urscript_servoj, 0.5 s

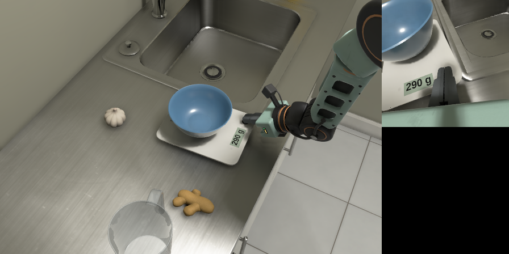R joints -18 62 -9 108 147 49 15, 655 200 22, 65 50 -58, 61 -79 0, 0. Torso joints 267. Camera 39 526 875, 58 -18 -79, -29 -96 0
servoj([-0.3134, 1.0743, -0.1623, 1.8884, 2.5666, 0.8618, 0.2689])
rq_move(255)
set_torso([0.267])

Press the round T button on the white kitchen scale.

servoj([-0.3130, 1.0978, -0.1607, 1.8723, 2.5735, 0.8668, 0.2639])
